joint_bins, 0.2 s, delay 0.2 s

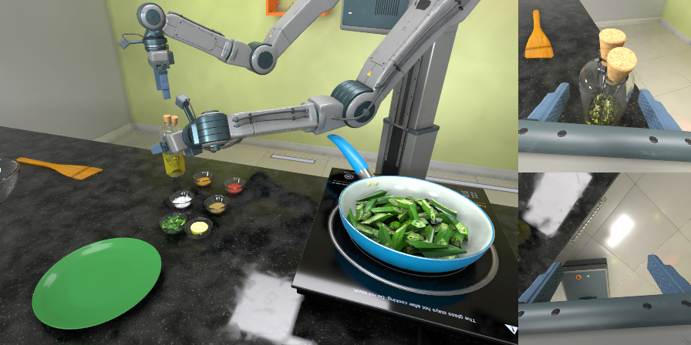R joints 48 0 68 0 -116 0, 725 -241 184, 0 0 -100, 0 -100 0, 110. L joints 35 -9 55 54 -65 -77, 753 -32 86, 35 -83 -43, -92 -39 0, 90. Torso joints 916. Camera 861 798 431, -36 -80 -48, -91 41 -2

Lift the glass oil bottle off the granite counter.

128 128 128 128 128 128 255 128 128 128 128 128 128 198 128
